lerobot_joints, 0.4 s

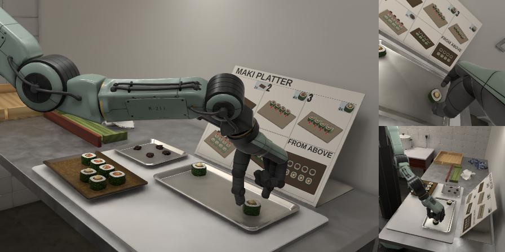R joints 28 43 53 25 -71 -45, 738 -251 62, 0 0 -100, 97 26 0, 33, tips 19 20 149, 19 92 150, 8 52 89, -13 48 80. Torso joints 683. Base. Camera 302 -1022 473, 32 90 -29, 95 -32 7
{"j1.pos": 27.6, "j2.pos": 43.4, "j3.pos": 52.9, "j4.pos": 24.8, "j5.pos": -70.7, "j6.pos": -45.4, "grip.pos": 29, "thumb_x.pos": 19.4, "thumb_y.pos": 19.8, "thumb_z.pos": 148.7, "index_x.pos": 19.1, "index_y.pos": 91.7, "index_z.pos": 150.3, "middle_x.pos": 8.4, "middle_y.pos": 52.3, "middle_z.pos": 89.1, "ring_x.pos": -13.1, "ring_y.pos": 48.3, "ring_z.pos": 79.9, "t1.pos": 682.7, "forward.pos": 0.0, "left.pos": 0.0, "turn_left.pos": 0.0}

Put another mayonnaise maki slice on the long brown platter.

{"j1.pos": 27.3, "j2.pos": 43.1, "j3.pos": 49.9, "j4.pos": 25.2, "j5.pos": -67.5, "j6.pos": -46.7, "grip.pos": 19, "thumb_x.pos": 19.4, "thumb_y.pos": 26.3, "thumb_z.pos": 148.7, "index_x.pos": 20.2, "index_y.pos": 81.3, "index_z.pos": 150.3, "middle_x.pos": 8.4, "middle_y.pos": 52.3, "middle_z.pos": 89.2, "ring_x.pos": -13.1, "ring_y.pos": 48.3, "ring_z.pos": 79.6, "t1.pos": 682.7, "forward.pos": 0.1, "left.pos": 0.0, "turn_left.pos": 0.0}
